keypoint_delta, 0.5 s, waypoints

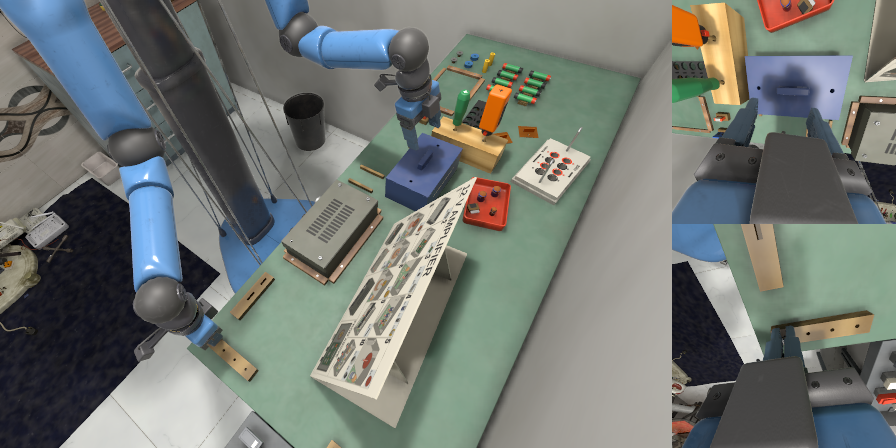R -341 747 213, 0 100 1, 81 1 -59, 8. L 156 608 649, 24 97 1, -71 18 -68, 71. Base. Camera 780, -8 83 55, 100 9 0

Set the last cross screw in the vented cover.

R502474503507500495494500504 L517488505518498493496498513
